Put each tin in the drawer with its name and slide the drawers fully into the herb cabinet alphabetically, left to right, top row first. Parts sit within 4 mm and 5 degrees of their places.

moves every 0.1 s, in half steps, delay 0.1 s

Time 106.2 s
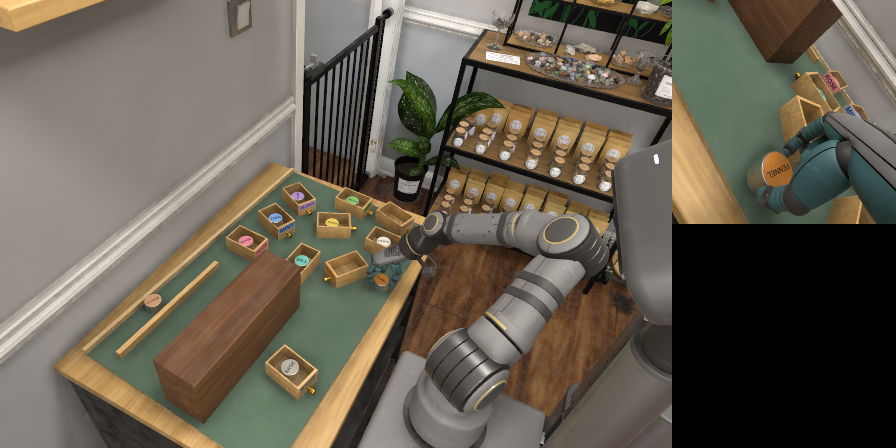C543 R541724450500600500402500519020t512517604i513561605m505537557e604635393

R444430528500482500500
R425448535500476500500m500500498
R415472540500472500500
R421494537500476500500
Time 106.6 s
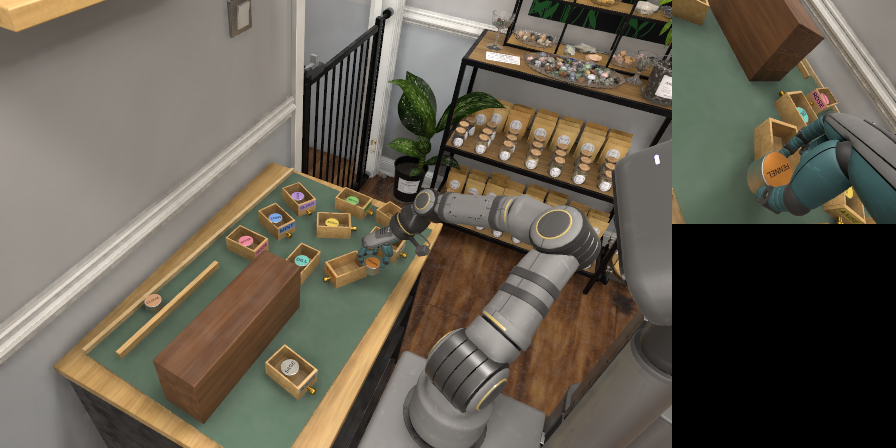C543 R534714454500600500401500510020t512517604i513561605m505537555e599633396

R438508529500480500500m500501498
R462510518502488501500
hold
R493502503
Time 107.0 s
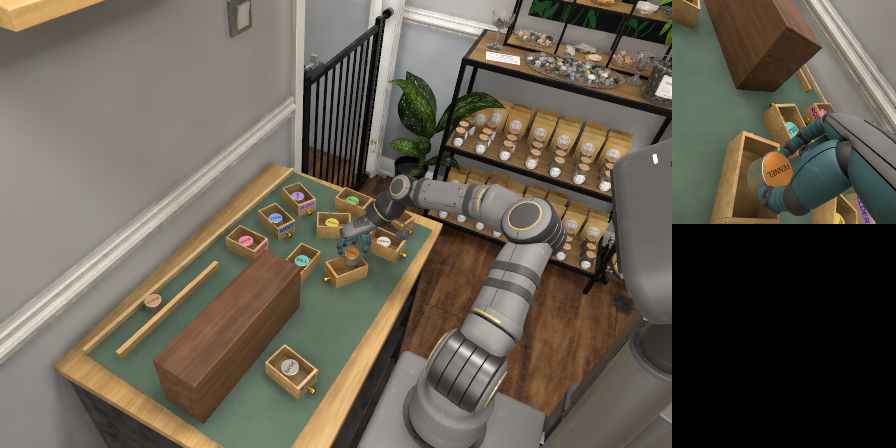C543 R522714460500600500400500497020t512517604i513561605m505538552e592638406

hold
hold
hold
R500518500
R500538500
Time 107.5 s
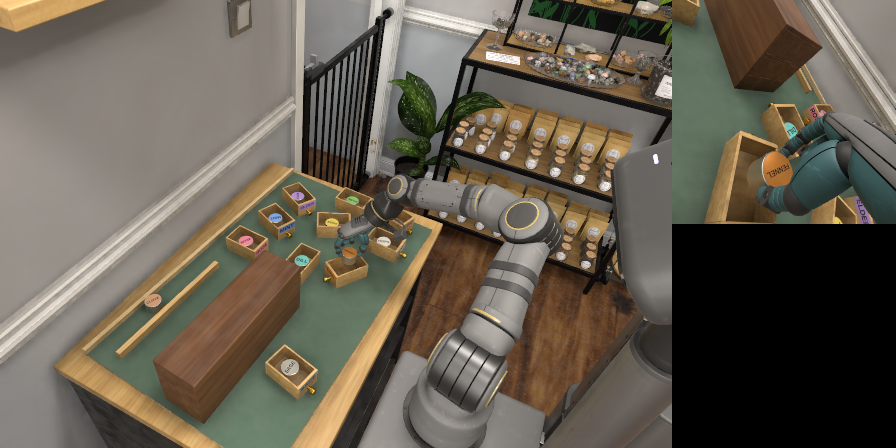C543 R522714460500600500400500497020t512517604i513561605m505538552e592638406

R498556499t502517497
R498558499
R498548499
R498534499
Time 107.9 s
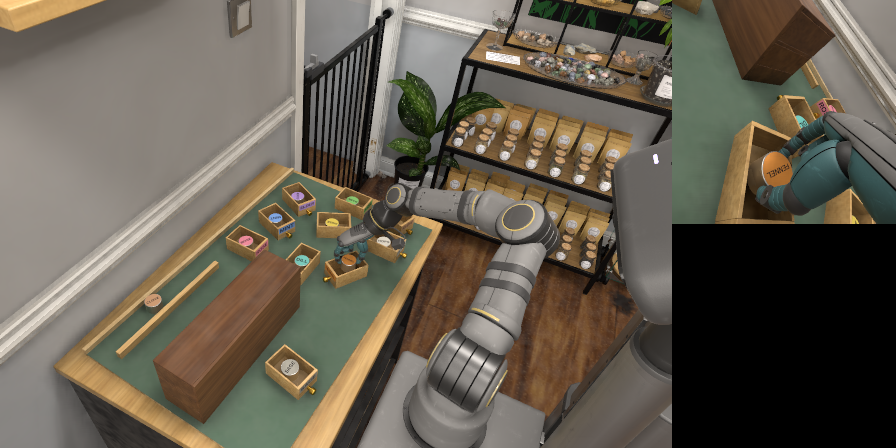C543 R522723460500600500400500497020t513517605i513561605m505538552e592643409

R500518500
hold
hold
hold
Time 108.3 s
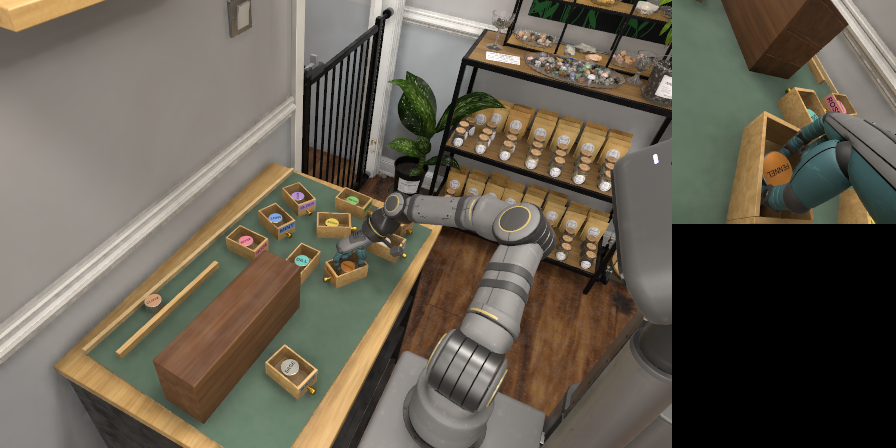C543 R522726460500600500400500497020t513517605i513562605m505538552e592644410

R500500500498500499500t501508498i500491498
Rt500499500i500499500
Ri500501500
R498500499t500499500i501502500
Rt500499500i500502500
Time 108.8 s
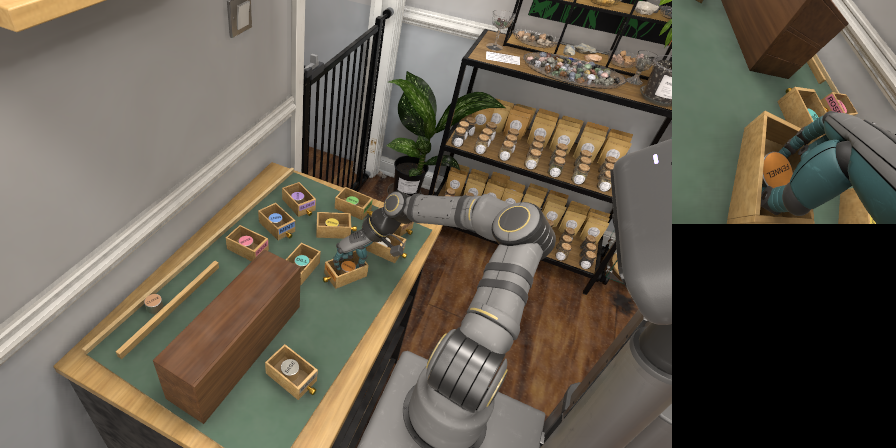C543 R522726460500600500400500497023t513515605i513563605m505538552e591644410

Rt500498500i500503500
Rt500495500i500504500m500499504
Rt500496500i500503500m500498506
Rt500498500i500501500m500499507
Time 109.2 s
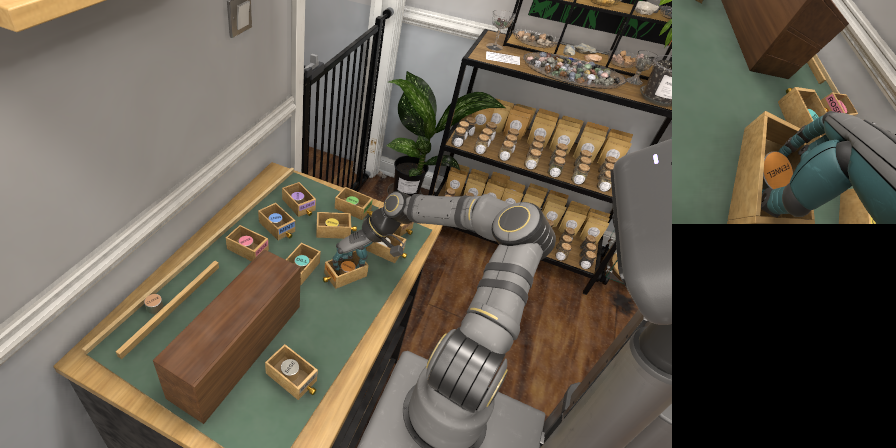C543 R522727460500600500400500497028t512512605i513567605m506537555e591644410

Rm500500506
R499494502m500500504
R497482501m500500503
R489464498500504500500
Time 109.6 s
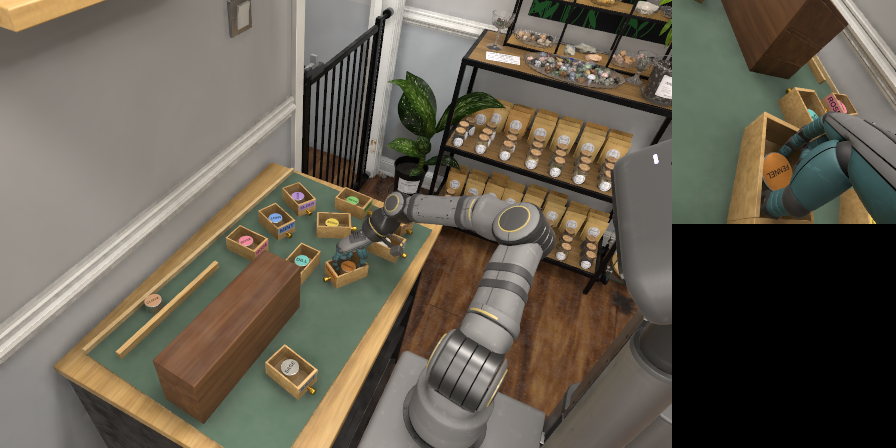C543 R522726460500600500400500497028t512511605i513567605m505536561e591644410

R477446492500508500500
R452434486497518501500
R426432478496528500500
R401432472493536500500
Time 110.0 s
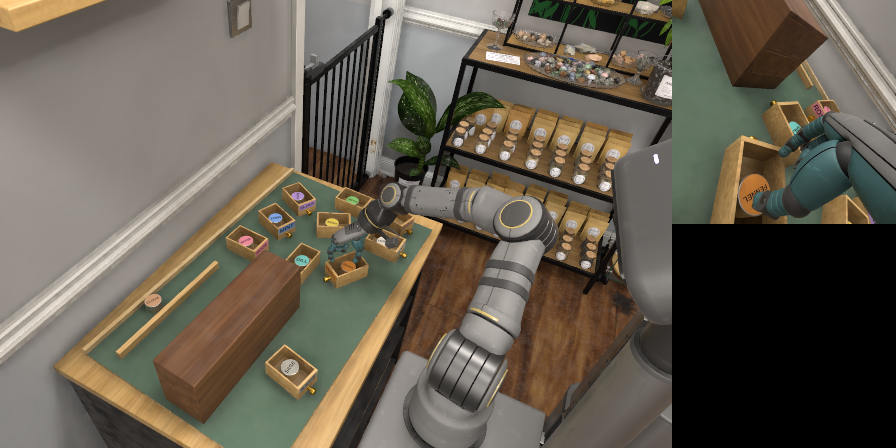C543 R515715458500600499400500506028t512511605i513567605m505536562e588636407

R388434468493542500500
R381434466493544503500
R380434465493544503500
R381436463493544503500
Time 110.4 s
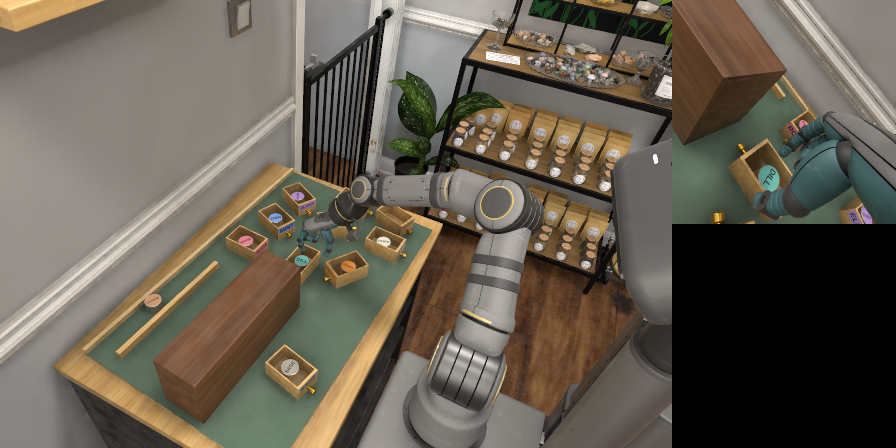C543 R495704453499600494405500531028t512511605i513567605m505536562e574624402

R382436464493544503500
R381444466495546504500
R380458465495546504500
R376478463494548506500
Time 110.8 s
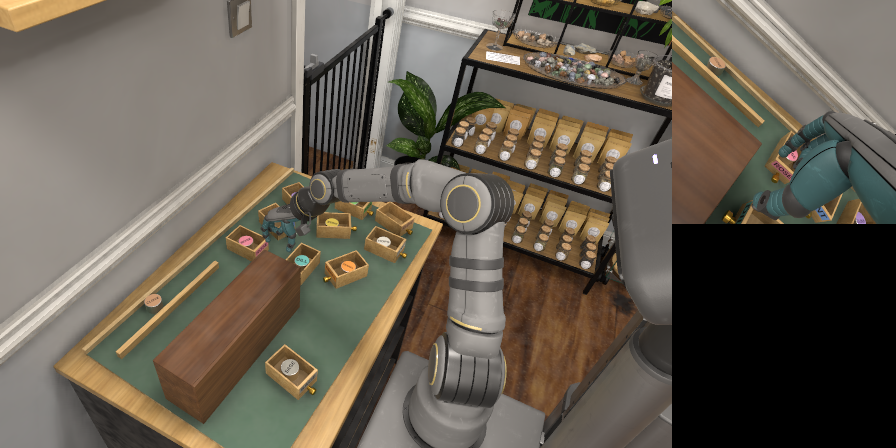C543 R475694447495600492417501555028t512511605i513567605m505536562e556616394

R375500462494548506500
R375522462496546507500
R377540461497546505500
R377552461497546505500e382544464
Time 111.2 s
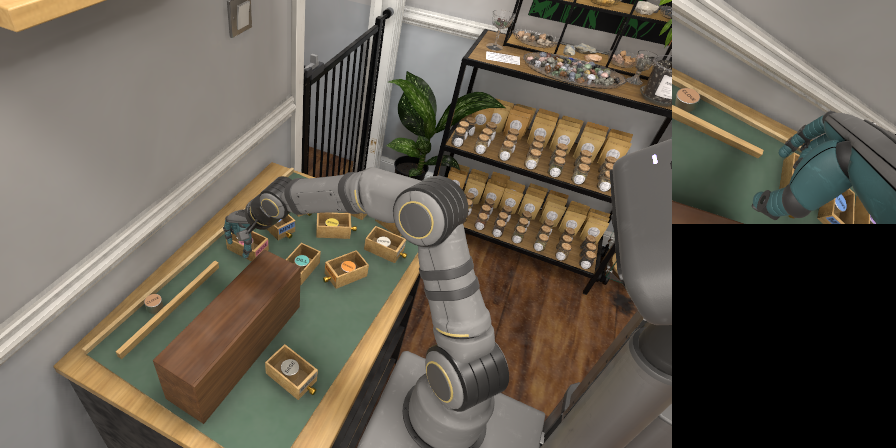C543 R453696440489599490435501576028t512511605i513567605m505536562e537618388

R379558462497546505500
R379562462497546508500
R379564462497546508500
R382562462498546506500
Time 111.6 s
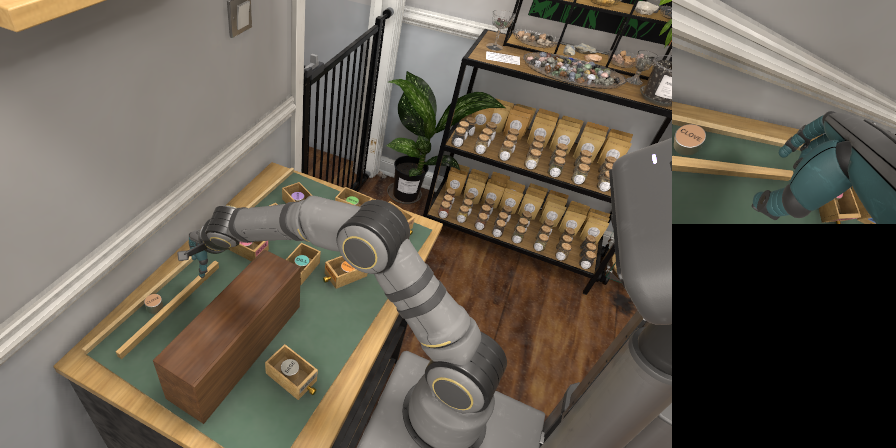C543 R434705435484598491455501589028t512511605i513567605m505536562e522626383

R387560465498544506500
R404554469501538506500
R427544477500530504500
R454528482501518503500
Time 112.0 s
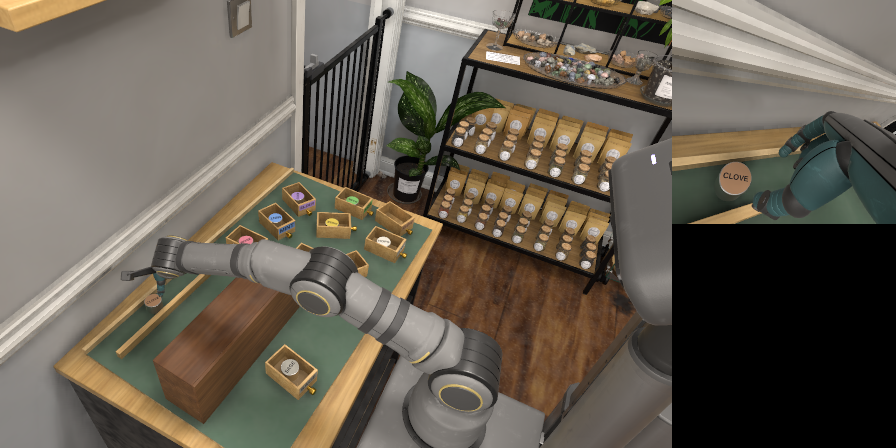C543 R414715429479598496481500598028t512511605i513567605m505536562e503651377

hold
hold
hold
hold
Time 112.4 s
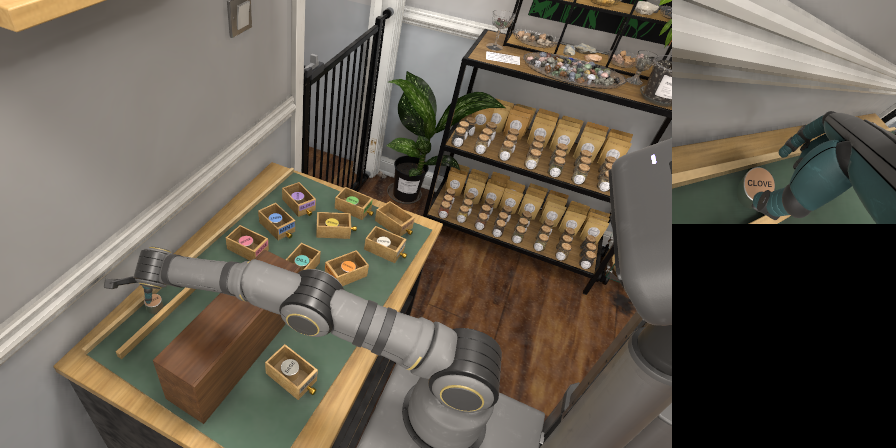C543 R411717428478597496485500599028t512511605i513567605m505536562e501658377

hold
hold
R502500504
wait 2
R502498501
hold
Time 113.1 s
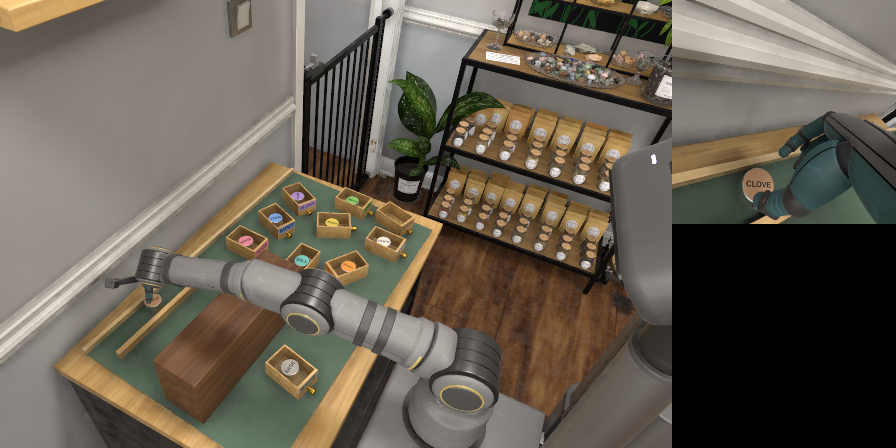C543 R411717428478597496484500599028t512511605i513567605m505536562e501658377

hold
R500516500t500497500i499503500
R498532499500502500500
R498546499
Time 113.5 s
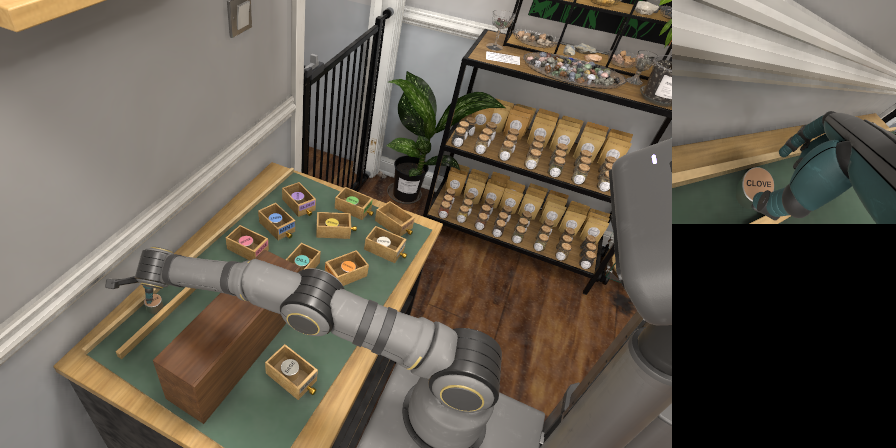C543 R411719428478597496485500599030t512510605i513569606m505536562e501659377

R498550499i500501500
R500540500
R502530501
hold
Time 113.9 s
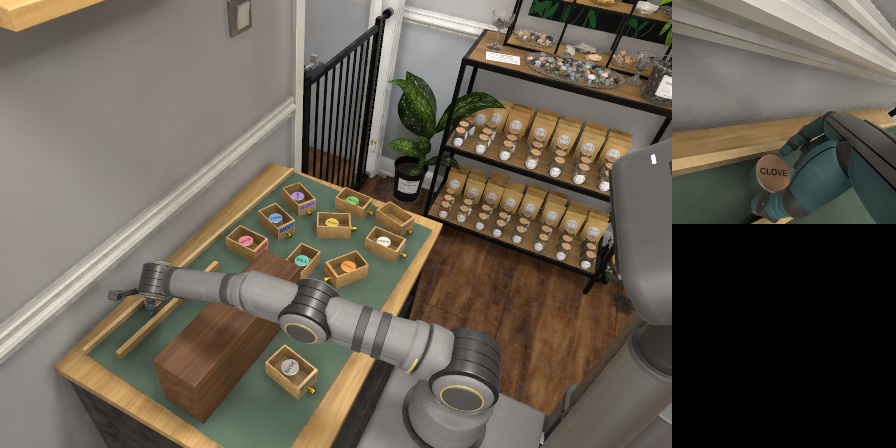C543 R411727428478597497485500599032t512508605i512570606m505536562e500665377

R502506501
hold
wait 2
Rt500505500i500496500
hold
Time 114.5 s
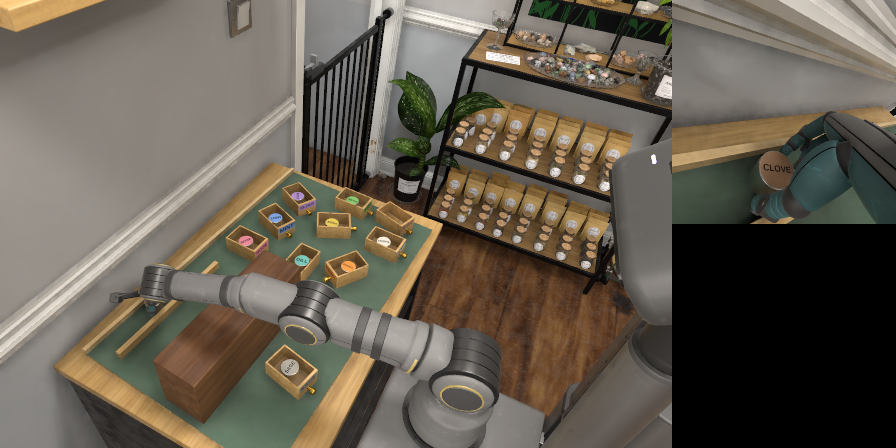C543 R411727428478597497485500599031t512509605i512569606m505536562e500665377

Ri500496500
Rt500504500i500495500
Rt500504500i500495500
Rt500504500i500494500
Rt500504500i500494500
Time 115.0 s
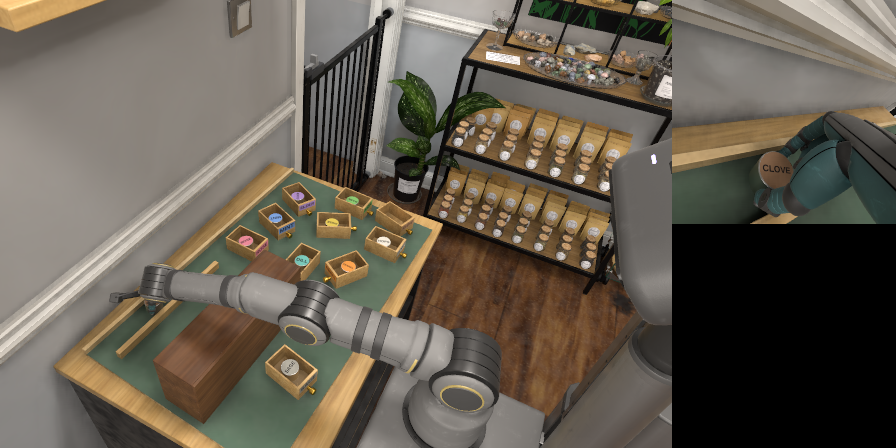C543 R411727428478597497485500599022t513515605i512563606m505536562e500665377

Rt500504499
Rt501510498i502490498m500500498
Rt501516496i502484495m500500497
R502494501t501516496
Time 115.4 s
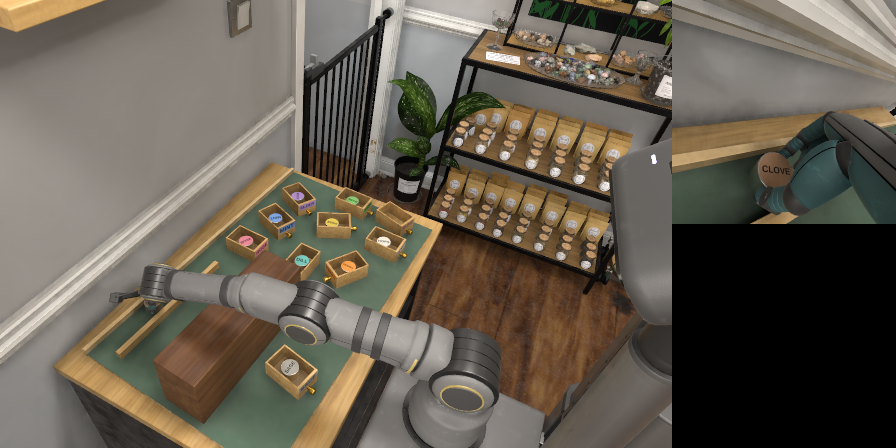C543 R411727428478597497485500599020t513516604i513561606m506537561e500665377

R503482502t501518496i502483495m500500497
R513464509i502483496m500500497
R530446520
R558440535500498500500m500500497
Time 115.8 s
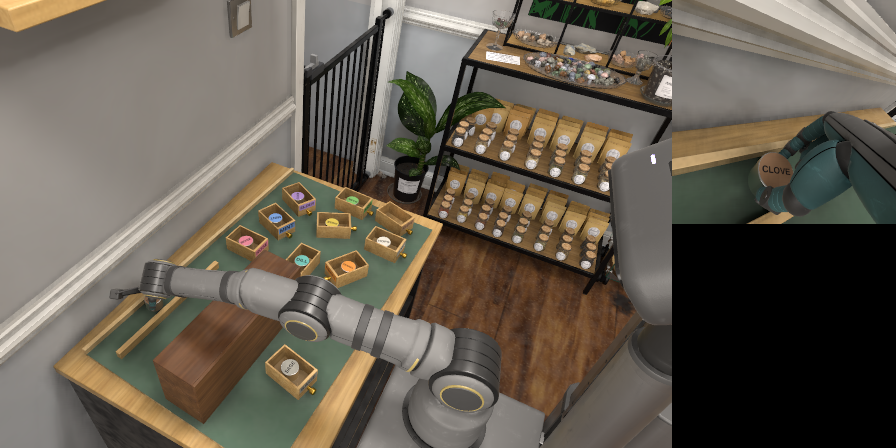C543 R413723429478597497485500599020t513516604i512560605m506537557e501658377

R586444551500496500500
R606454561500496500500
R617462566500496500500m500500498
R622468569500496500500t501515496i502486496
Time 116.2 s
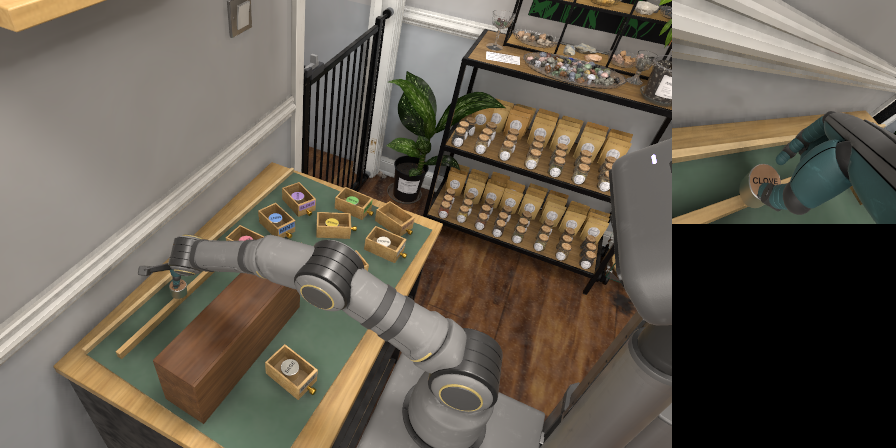C543 R429714439477597497483499599000t513529602i514547602m506537555e509638379

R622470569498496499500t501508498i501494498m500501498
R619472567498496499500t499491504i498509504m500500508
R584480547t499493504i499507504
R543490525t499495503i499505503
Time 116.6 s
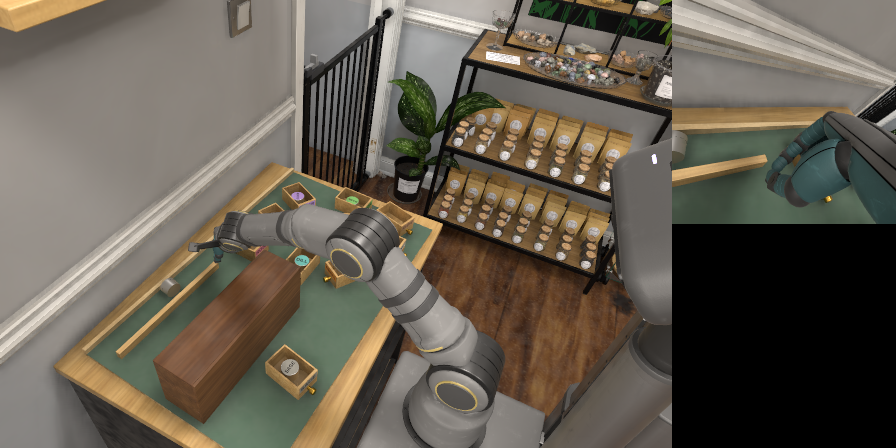C543 R449709450477597496481500598002t513528604i513550604m506536559e520626382

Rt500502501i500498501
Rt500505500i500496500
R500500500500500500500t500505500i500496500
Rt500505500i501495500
